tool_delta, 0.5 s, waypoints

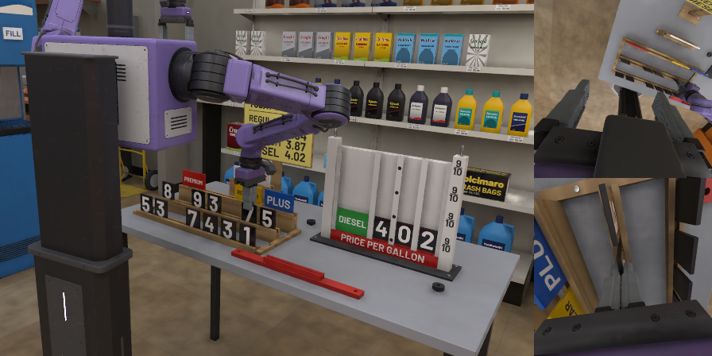R -36 463 1392, 0 100 0, -58 0 -82, 6. L -312 -5 1688, 0 100 0, 91 0 -42, 94. Base. Camera 558, 1 26 97, 100 -4 0

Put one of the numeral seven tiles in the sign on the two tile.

R500500462500500500501 L500500500 B500500501
